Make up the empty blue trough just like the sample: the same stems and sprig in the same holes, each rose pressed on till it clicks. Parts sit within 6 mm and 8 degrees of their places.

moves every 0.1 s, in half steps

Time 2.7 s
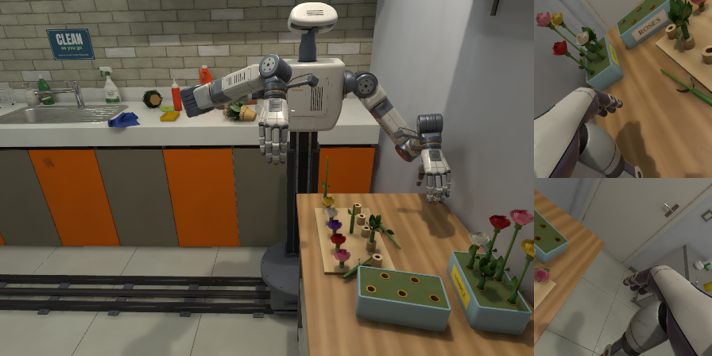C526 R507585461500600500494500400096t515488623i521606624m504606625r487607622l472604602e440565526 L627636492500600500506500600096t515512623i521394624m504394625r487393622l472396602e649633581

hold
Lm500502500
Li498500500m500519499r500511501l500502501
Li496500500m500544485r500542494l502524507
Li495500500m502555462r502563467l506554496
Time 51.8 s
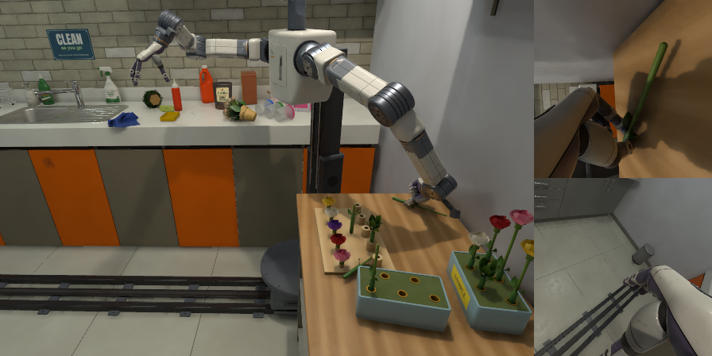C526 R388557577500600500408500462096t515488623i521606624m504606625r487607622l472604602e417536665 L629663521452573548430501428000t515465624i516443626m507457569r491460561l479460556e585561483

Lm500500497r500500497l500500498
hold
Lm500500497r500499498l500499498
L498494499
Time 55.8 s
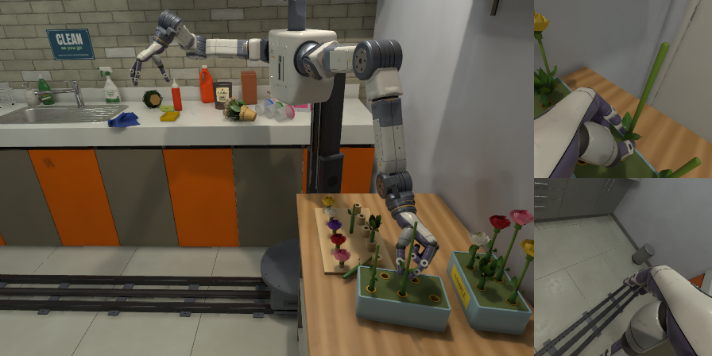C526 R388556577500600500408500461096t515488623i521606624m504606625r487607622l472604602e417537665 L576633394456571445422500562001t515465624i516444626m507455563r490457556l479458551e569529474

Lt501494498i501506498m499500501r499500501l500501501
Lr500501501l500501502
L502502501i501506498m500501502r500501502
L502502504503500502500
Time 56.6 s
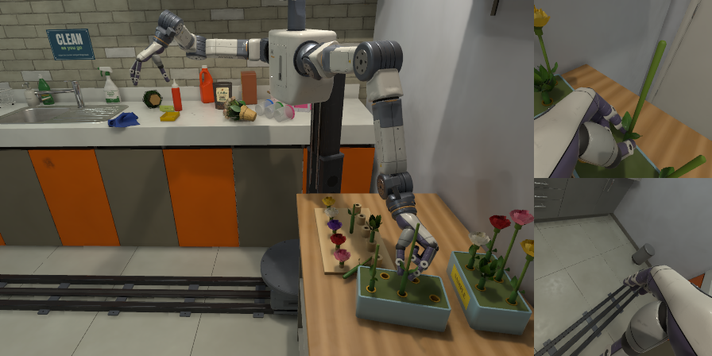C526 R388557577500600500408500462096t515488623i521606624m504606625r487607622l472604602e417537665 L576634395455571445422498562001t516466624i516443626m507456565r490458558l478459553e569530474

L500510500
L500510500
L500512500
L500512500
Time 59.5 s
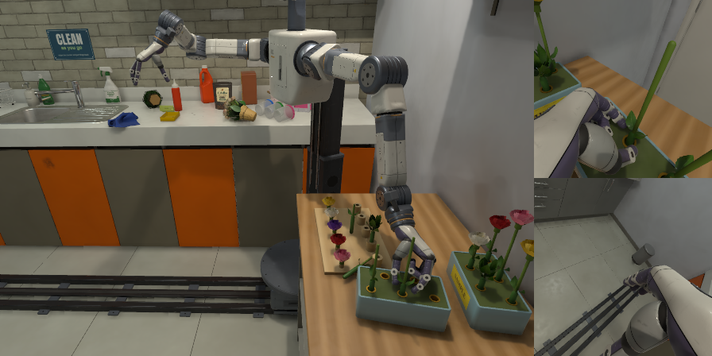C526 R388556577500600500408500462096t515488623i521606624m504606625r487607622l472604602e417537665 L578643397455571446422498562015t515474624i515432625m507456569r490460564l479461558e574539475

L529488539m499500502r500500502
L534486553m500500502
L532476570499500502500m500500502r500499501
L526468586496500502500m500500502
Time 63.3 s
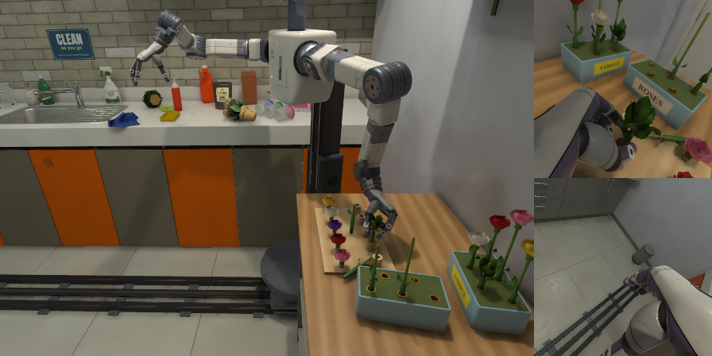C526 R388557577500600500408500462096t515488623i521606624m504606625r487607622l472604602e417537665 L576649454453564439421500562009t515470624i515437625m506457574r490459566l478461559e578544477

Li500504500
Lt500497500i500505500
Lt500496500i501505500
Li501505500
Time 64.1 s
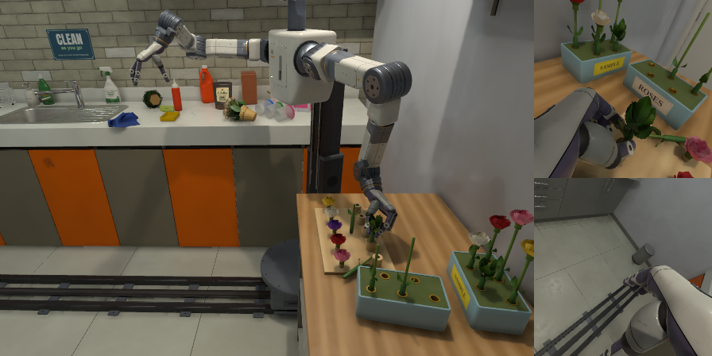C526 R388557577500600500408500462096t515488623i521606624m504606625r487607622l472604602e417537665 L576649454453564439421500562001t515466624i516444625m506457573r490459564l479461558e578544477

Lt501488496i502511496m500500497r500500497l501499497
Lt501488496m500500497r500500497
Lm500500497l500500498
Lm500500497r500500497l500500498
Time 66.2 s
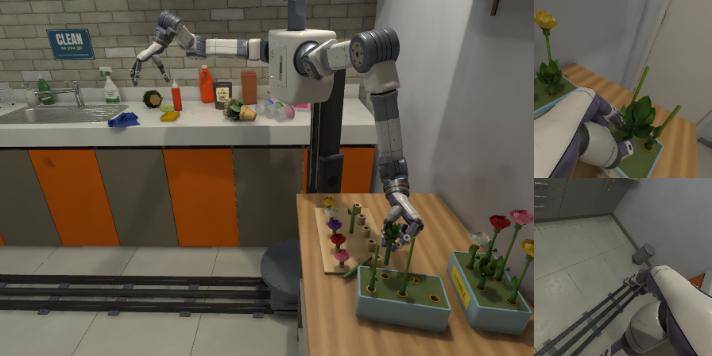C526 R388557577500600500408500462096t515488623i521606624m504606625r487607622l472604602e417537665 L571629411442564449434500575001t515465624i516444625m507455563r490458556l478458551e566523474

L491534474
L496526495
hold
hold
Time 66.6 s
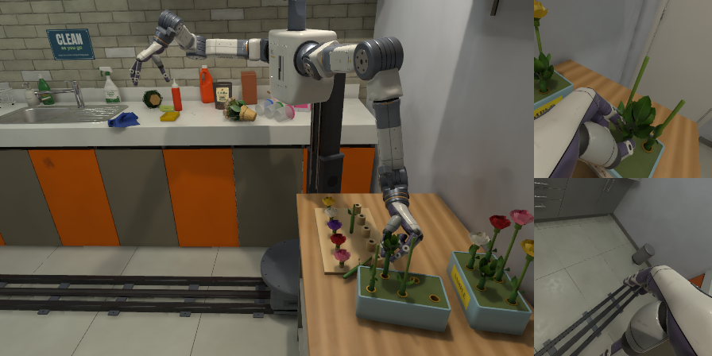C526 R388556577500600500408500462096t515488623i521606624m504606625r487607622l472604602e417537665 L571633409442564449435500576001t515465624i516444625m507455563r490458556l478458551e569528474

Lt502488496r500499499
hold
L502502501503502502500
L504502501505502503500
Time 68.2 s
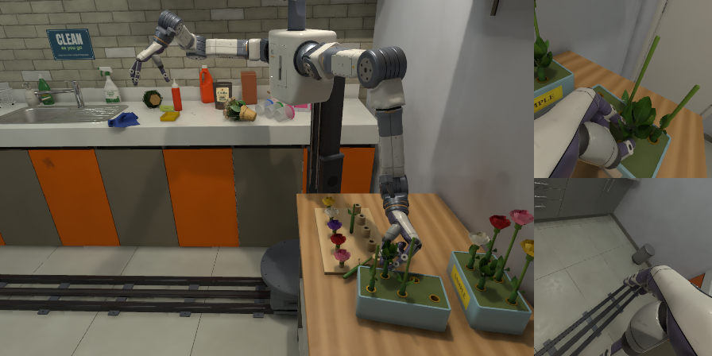C526 R388557577500600500408500461096t515488623i521606624m504606625r487607622l472604602e417537665 L571640410440564452435497576001t515465624i516443625m507455563r490457556l478458551e572534475

L500512500
L500510500
L500510500
L500512500
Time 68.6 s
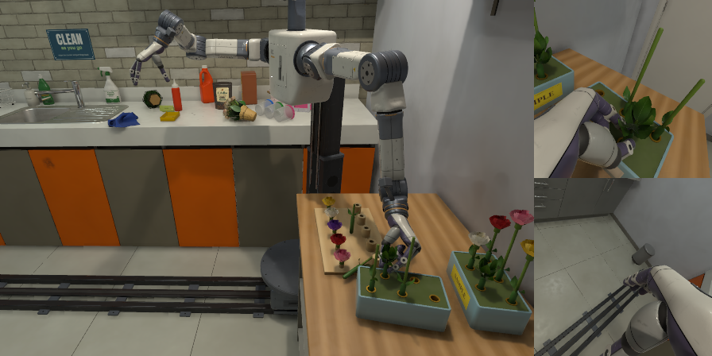C526 R388557577500600500408500462096t515488623i521606624m504606625r487607622l472604602e417537665 L571642410440564452435497576001t515465624i516443625m507455563r490457556l478458551e574536475

L500514500
L500510500
L500506500
hold
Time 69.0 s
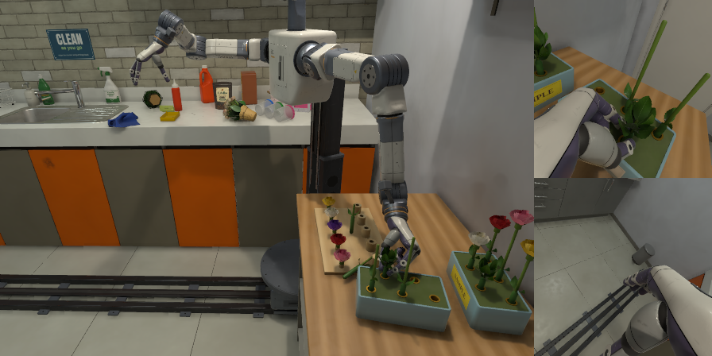C526 R388556577500600500408500462096t515488623i521606624m504606625r487607622l472604602e417537665 L571644410440564452435497576001t516465624i516444625m507455563r490457556l478458551e575538475

hold
L502502501t501494498i501506498
Lt501500500i500501500
L502500501t500502500i500498500
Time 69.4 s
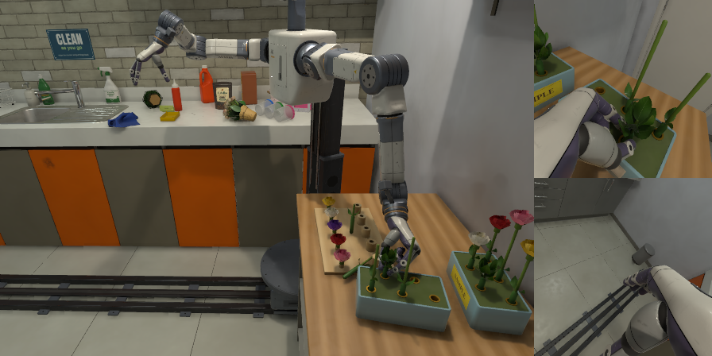C526 R388557577500600500408500462096t515488623i521606624m504606625r487607622l472604602e417537665 L571644410440564452435497576003t516466624i516443625m507455563r490457556l478458551e575538475

Lt500504500i500496500
Lt499507500i499491500m500500502r500501502l500501501
L500500500t499507500i499491500m500503504r501503503l501503503
Lt500504500i499494500m500500505r500502506l500501504
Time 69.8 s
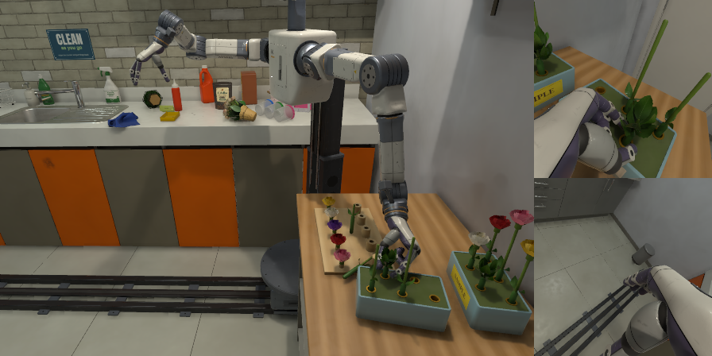C526 R388557577500600500408500462096t515488623i521606624m504606625r487607622l472604602e417537665 L571644410440564452435497576013t515473624i516434625m507457565r490459558l478460553e575538475

Lm500502506r500501504l500501503
Lm500500503l500501505
L505498503m500500502r500500502
L517496514m500500502r500500502l501500504
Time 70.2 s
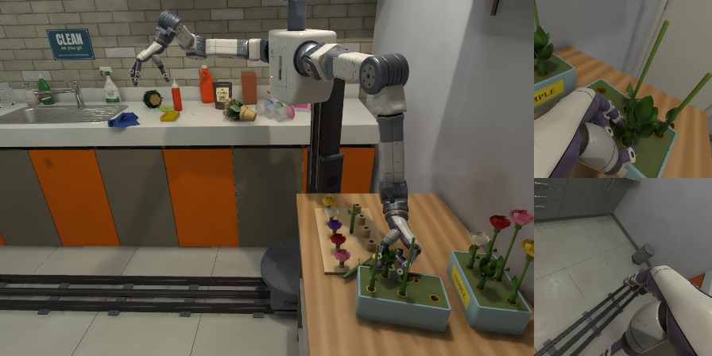C526 R388557577500600500408500462096t515488623i521606624m504606625r487607622l472604602e417537665 L572644411440564452435497576014t515474624i515433625m507457570r490460562l478461558e575538475

L527492524m500501503r500500502l501500502
L531490529503496502500m500501503r500500502
L528490526508490506500m499500502r500500502
L518494517515482510500r500500502
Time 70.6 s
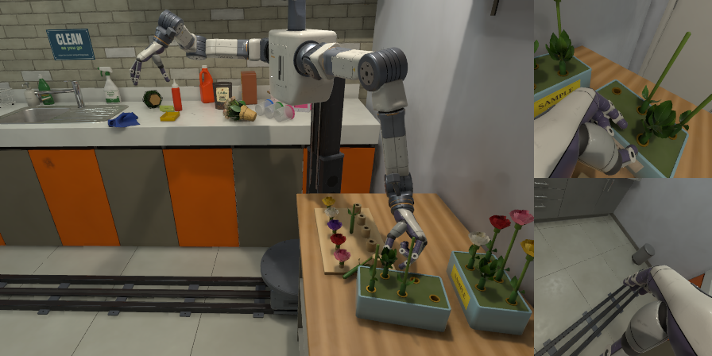C526 R388556577500600500408500462096t515488623i521606624m504606625r487607622l472604602e417537665 L578642416441564451432492573014t515474624i515433625m506458573r490460565l479461559e573535475

L508498513519476515500m500499501
L500498510522474517500m500499501
L498500511522474517500m500499501
L493500510522474517500t500496500i500505499m500499500r500500499l500500499
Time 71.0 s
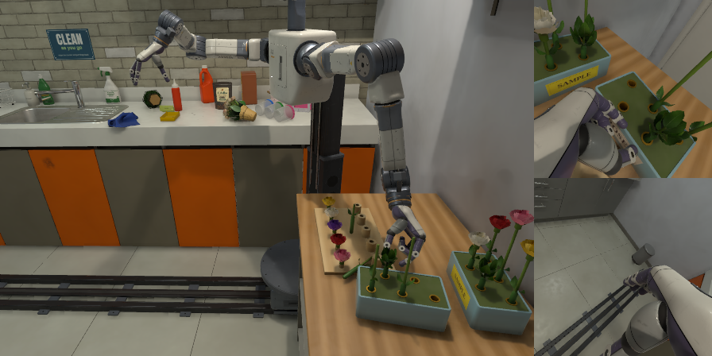C526 R388557577500600500408500462096t515488623i521606624m504606625r487607622l472604602e417537665 L578642418442565450422473556014t515474624i515433625m506457574r490460566l479461560e570530474

L492500512522474517500t500501500i499500500m500499501r500500501l500499500
L492500509525474517500t500496499i500504499m500499500r500500499l500500499
L492500509525472517500t500501500i500499500m500500501r500500501l500500501
L490502508522472517500t500495499i501504499m500500499r500500499l500500499
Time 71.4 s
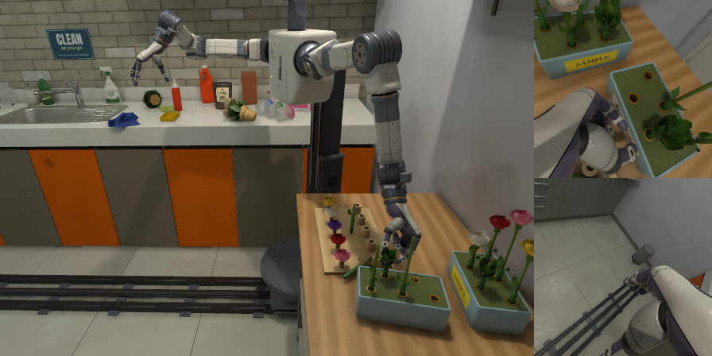C526 R388557577500600500408500462096t515488623i521606624m504606625r487607622l472604602e417537665 L576642420444566450417455533011t515472623i515435625m506456574r490460566l479461559e568524475

L490502508522474517500t500492498i501508498m500500497r500500497l501500498
L490502508522474517500t500489498i501510498m500500497
L490500508522474517500i501508498m500500497r500500497l501499497
L490500508522474517500t500507502i499493502m500500502r500500502l500500502
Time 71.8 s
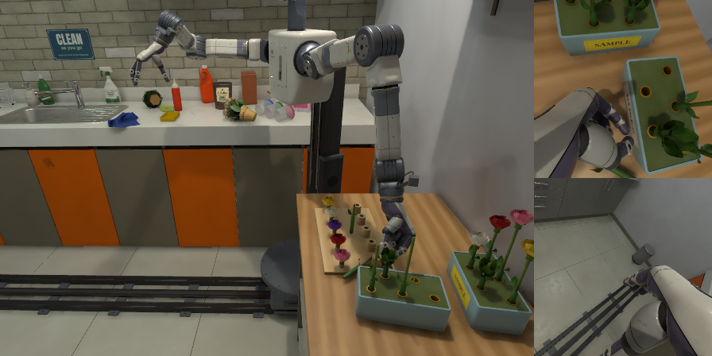C526 R388557577500600500408500461096t515488623i521606624m504606625r487607622l472604602e417537665 L574642422445567449420441509000t516461622i517445622m506456570r490460562l479460556e569521476

L489500505523474516500r500500502l500500502
L489500505523474516500m500500503
L488500507524474519500m500500502r500500502l500500501
L489502509524474519500l500500501
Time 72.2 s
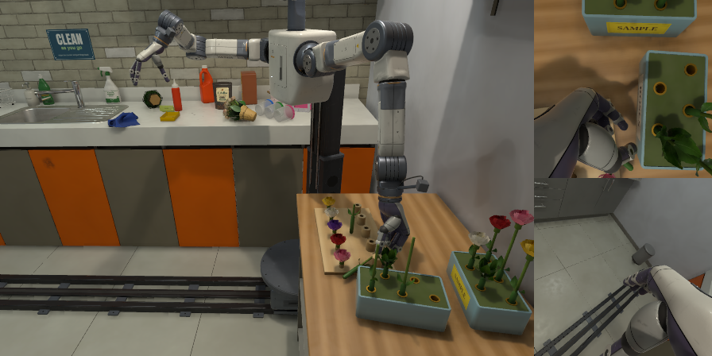C526 R388557577500600500408500461096t515488623i521606624m504606625r487607622l472604602e417537665 L572642423447568450429432483011t515471624i515435625m507456574r490460565l479461559e575519478

L490502508522474517500
L491502506522472517500
L489500505522472517500
L488500507522474517500
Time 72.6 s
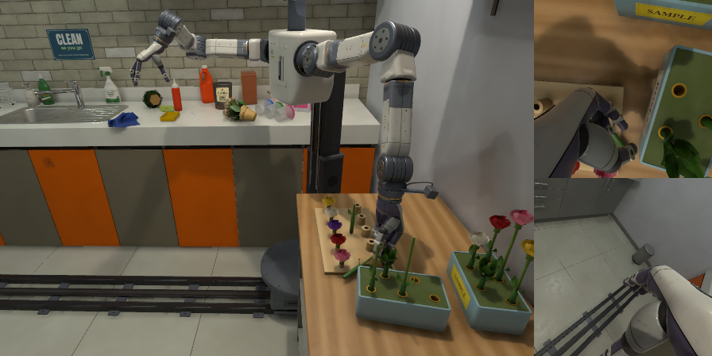C526 R388557577500600500408500461096t515488623i521606624m504606625r487607622l472604602e417537665 L570643425448570450444429458011t515472624i515435625m507456575r490460566l479461559e581521480

L488500507522474517500
L490502508522474517500
L490502508524474519500
L491502506522474517500
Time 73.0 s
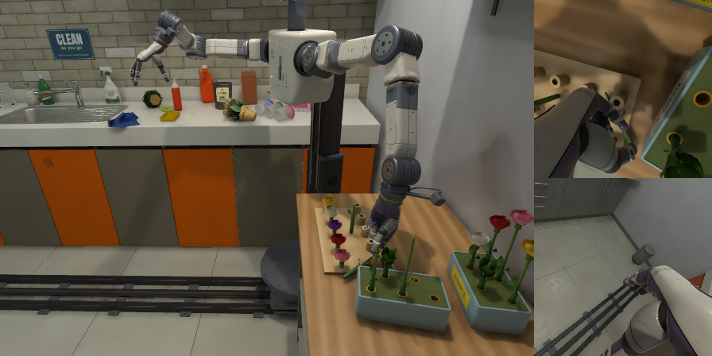C526 R388556577500600500408500462096t515488623i521606624m504606625r487607622l472604602e417537665 L568643426448571452463431437011t515472624i515435625m507456575r490460566l479461559e583523481

L489500505522474517500
L489500505522474517500
L491502506522472517500
L490502508522472517500
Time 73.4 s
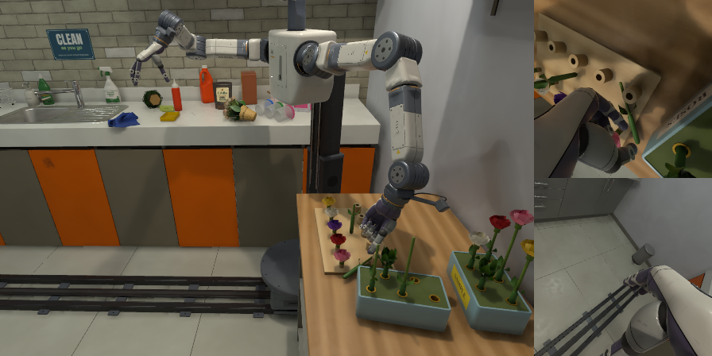C526 R388557577500600500408500462096t515488623i521606624m504606625r487607622l472604602e417537665 L566643428449572453486440422011t515472624i515435625m507456575r490460566l479461559e583527480

L490500508522474517500
L490502508522474517500
L491502506522474517500
L491502506522474517500
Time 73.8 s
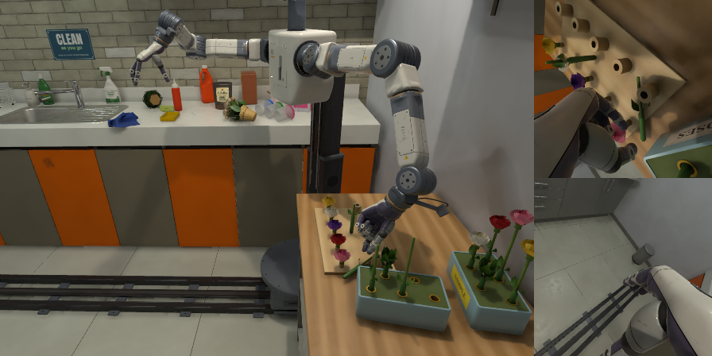C526 R388556577500600500408500461096t515488623i521606624m504606625r487607622l472604602e417537665 L564643429449573455509453412011t515472624i515435625m507456575r490460566l479461559e582531479

L490502508522472517500
L491504506522472517500
L491504506522474517500
L491504506521474519500
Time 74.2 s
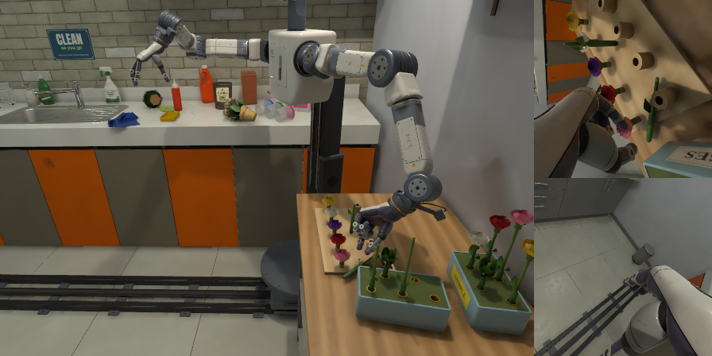C526 R388556577500600500408500461096t515488623i521606624m504606625r487607622l472604602e417537665 L562644431448574457532470410011t516472624i515435625m507456575r490460566l479461559e581536478

L493506507521474519500
L494508505522472517500
L495510504522474517500
L495510504520476516500
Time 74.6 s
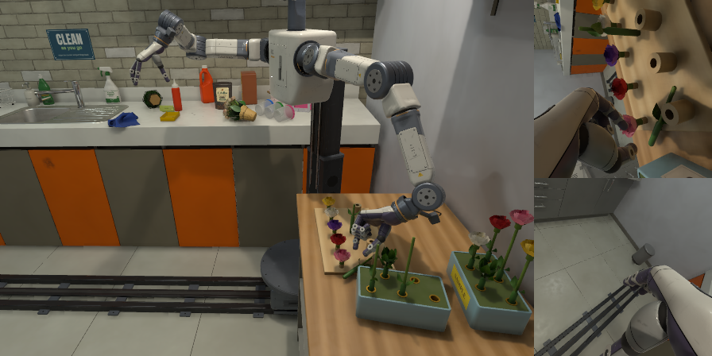C526 R388557577500600500408500461096t515488623i521606624m504606625r487607622l472604602e417537665 L560646432447574459552490415011t516472624i515435625m507456575r490460566l479461559e579542477

L499512502517480514500
L499514502512484511500
L499516502508490506500
hold
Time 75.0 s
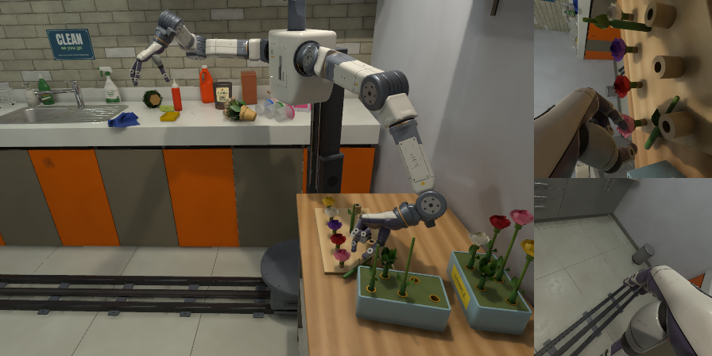C526 R388557577500600500408500462096t515488623i521606624m504606625r487607622l472604602e417537665 L560649432446574460560500420011t516472624i515435625m507456575r490460566l479461559e577549477

hold
hold
L500512500
L502524501499500502500
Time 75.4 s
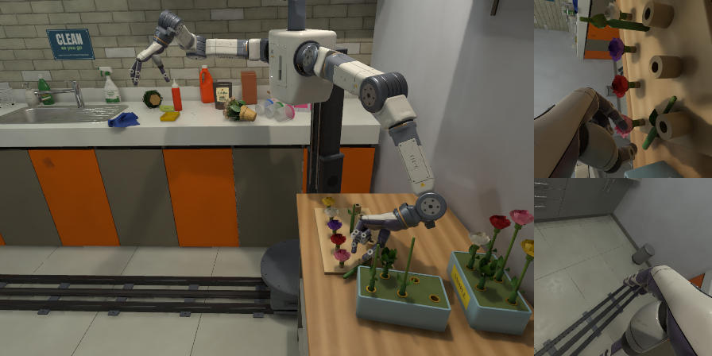C526 R388556577500600500408500462096t515488623i521606624m504606625r487607622l472604602e417537665 L560650432446574460560500420011t515472624i515435625m507456575r490460566l479461559e577550477

L502534501
L501536498
L501534498498500499500
L502528501
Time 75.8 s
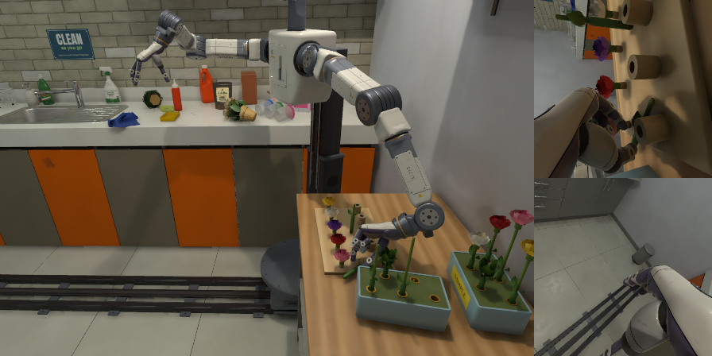C526 R388557577500600500408500461096t515488623i521606624m504606625r487607622l472604602e417537665 L561657432446574459560500420011t516472624i515435625m507456575r490460566l479461559e575559478

L502524501
L500522500
L500512500
hold
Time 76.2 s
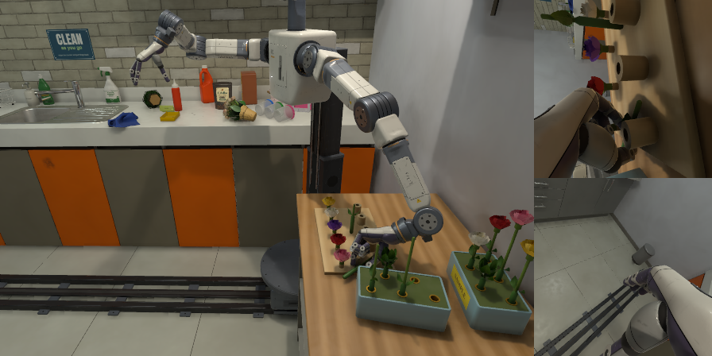C526 R388556577500600500408500461096t515488623i521606624m504606625r487607622l472604602e417537665 L561660432446573459560500420011t516472624i515435625m507456575r490460566l479461559e574565479

L500502500
Lt499496501i500503501
hold
Lt500496500i501504500
L499504497t500494500i501507500
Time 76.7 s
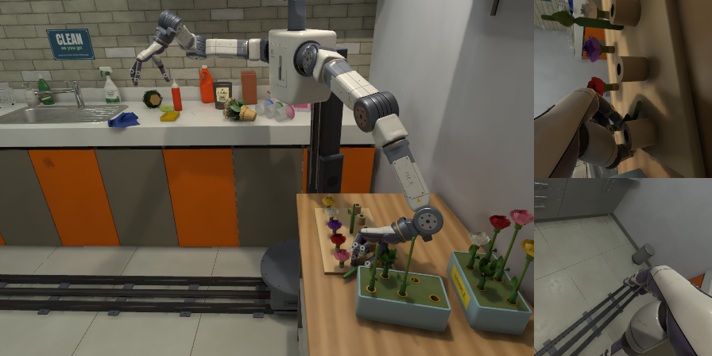C526 R388556577500600500408500462096t515488623i521606624m504606625r487607622l472604602e417537665 L561660433446573459560500420007t515468625i515437626m507456575r490460566l479461559e574565479

Lt500494500i501507500
Lt500495500i501508500
Lt500496500i501509499
Lt501494498i502510497m500500499r500500499
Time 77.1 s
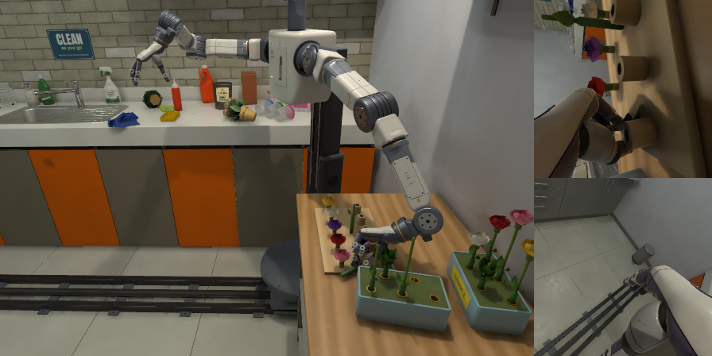C526 R388557577500600500408500462096t515488623i521606624m504606625r487607622l472604602e417537665 L561660433446573459560500420002t515465625i515440627m507456575r490460566l479461559e574565479

Lt501489496i502514495m500500497r500500497l500500498
Lt502485494i503517493l501500497
Lm500500497r500500497
Lt502486495i503518494m500500497r500500497l501499497
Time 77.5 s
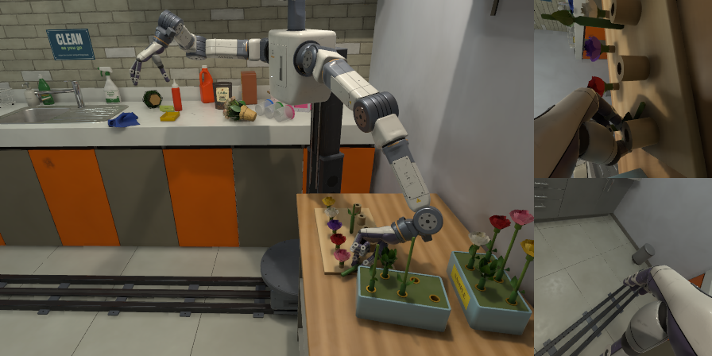C526 R388557577500600500408500462096t515488623i521606624m504606625r487607622l472604602e417537665 L560660432446573459560500420000t515463624i516441626m507456572r490460563l479461557e574565479

Lm500500497r500500497
Lm500500497r500500497l500500498
Lm500500497r500500497l500500498
hold
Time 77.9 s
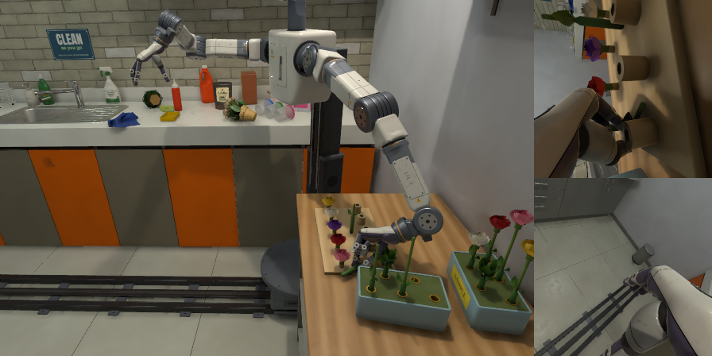C526 R388557577500600500408500462096t515488623i521606624m504606625r487607622l472604602e417537665 L560660432446573459560500420000t515463624i516441627m507456567r490460559l479460554e574565479

Lm500500497r500499498l500499498
L501502498
L501488498m500500497r499499498l500499498
L501470498
L499452497498502499500t501490497i502512496m500499498r500499499l500499499
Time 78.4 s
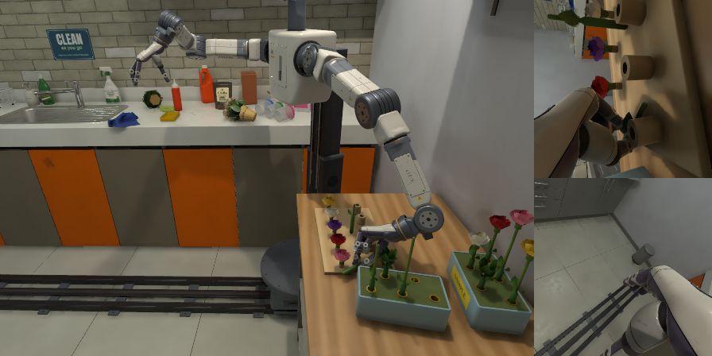C526 R388557577500600500408500461096t515488623i521606624m504606625r487607622l472604602e417537665 L561658432446573459560500420000t515464624i516442627m507456564r490459557l478459551e575560478

L502444501498504496500t501493498i502509497m500499500r500498500
L507450505491512492500m500500501l500500501
L515462506486522485500t501491498i501509497m500500502r500499501
L524472507484528482500r500500502l501501502
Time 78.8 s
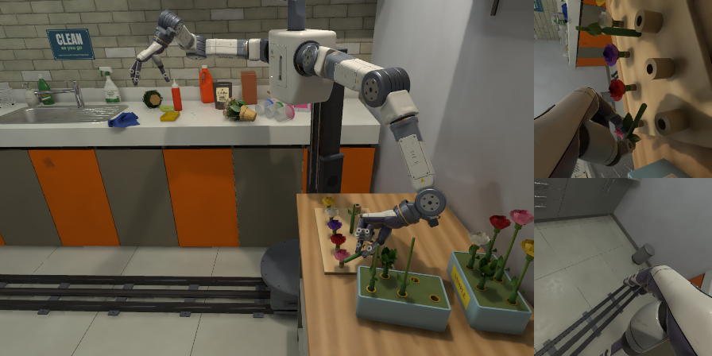C526 R388556577500600500408500462096t515488623i521606624m504606625r487607622l472604602e417537665 L562648433447574459553491416001t515464625i516442626m507455564r490457557l478458552e578546477

L530478506482528480500t501490497i501510497m500500501
L534482506482528480500t500491497i501509497r499500500
L536482508483528479500
L537484506483528479500
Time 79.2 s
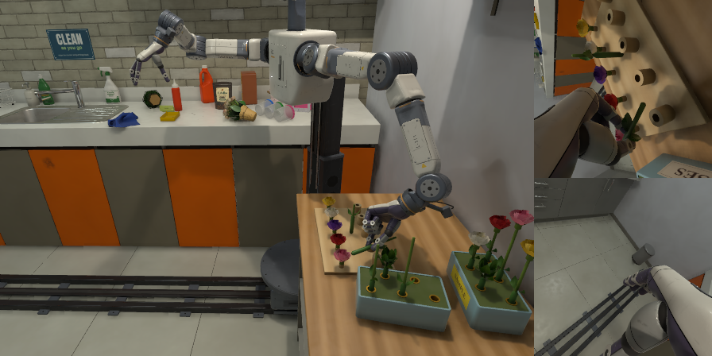C526 R388556577500600500408500461096t515488623i521606624m504606625r487607622l472604602e417537665 L569643434450576459532473409000t515464625i516442626m507455565r490458558l479459553e581535478

L535486505482528480500
L537488503482528480500
L536488500482528480500r500500501
L537486499483528479500
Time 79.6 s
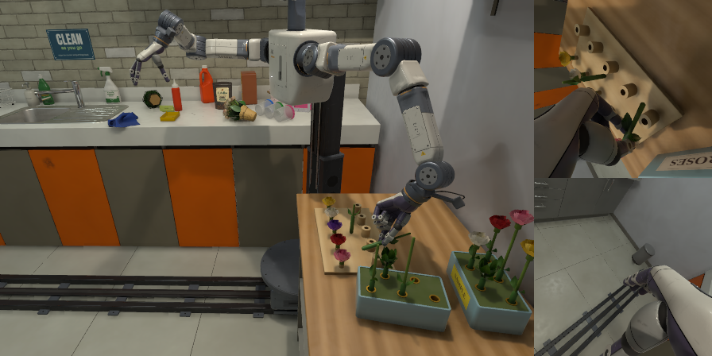C526 R388557577500600500408500462096t515488623i521606624m504606625r487607622l472604602e417537665 L577641435452578459508457410000t515464625i516442626m507455565r489458558l479459553e583528480

L537486499483528479500
L538486497482528480500e509470511
L536488493482528480500
L536486490482528480500
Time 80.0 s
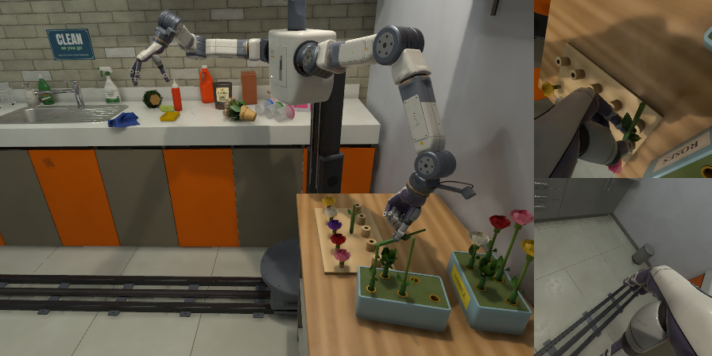C526 R388556577500600500408500461096t515488623i521606624m504606625r487607622l472604602e417536665 L585638434455579458483446417000t515464625i516442626m507455565r490458559l479459553e584522482

L536488490482528480500
L533486487482528480500
L531486483480528479500
L531484480480528479500
